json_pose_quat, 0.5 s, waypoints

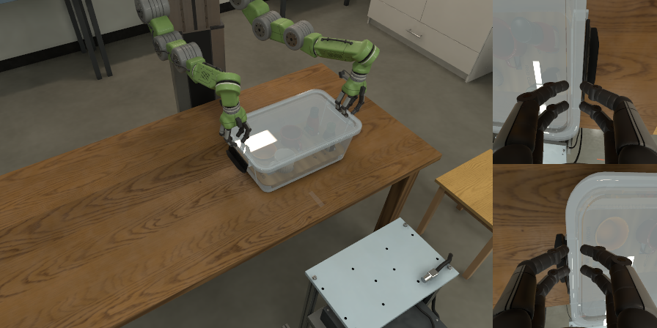R 652 -27 928, -3 10 -99, -20 97 10, 16, tips 19 -16 146, 18 16 146, -18 16 146, -18 -16 146. L 637 440 930, 2 -10 -99, -19 98 -10, 15, tips 18 15 145, 18 -17 146, -18 -17 146, -18 15 146. Base. Camera 1702 -340 1939, -66 22 -72, 32 95 0
{"right": {"position": [0.652, -0.027, 0.928], "rotation": [0.009, 0.101, -0.993, -0.052], "gripper": 0.016, "thumb": [0.019, -0.016, 0.146], "index": [0.018, 0.016, 0.146], "middle": [-0.018, 0.016, 0.146], "ring": [-0.018, -0.016, 0.146]}, "left": {"position": [0.637, 0.440, 0.930], "rotation": [0.003, -0.098, 0.994, -0.052], "gripper": 0.015, "thumb": [0.018, 0.015, 0.145], "index": [0.018, -0.017, 0.146], "middle": [-0.018, -0.017, 0.146], "ring": [-0.018, 0.015, 0.146]}, "base": [0.000, 0.000, 0.000]}

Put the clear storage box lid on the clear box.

{"right": {"position": [0.652, -0.028, 0.938], "rotation": [0.008, 0.098, -0.994, -0.056], "gripper": 0.028, "thumb": [0.019, -0.023, 0.146], "index": [0.018, 0.024, 0.147], "middle": [-0.018, 0.024, 0.146], "ring": [-0.018, -0.023, 0.146]}, "left": {"position": [0.638, 0.438, 0.940], "rotation": [0.006, -0.102, 0.993, -0.055], "gripper": 0.027, "thumb": [0.018, 0.023, 0.146], "index": [0.018, -0.025, 0.146], "middle": [-0.018, -0.024, 0.146], "ring": [-0.018, 0.024, 0.146]}}
